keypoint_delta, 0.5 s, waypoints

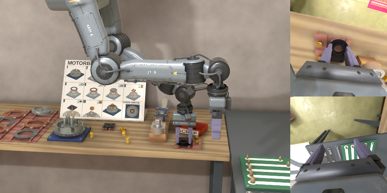R 236 558 1451, 0 100 0, 11 0 99, 94. L 165 746 1822, 0 100 0, -99 0 12, 41. Base. Camera 775, 0 29 96, 100 0 0

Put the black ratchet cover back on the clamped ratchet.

L497449502509501498490500500 B500500500
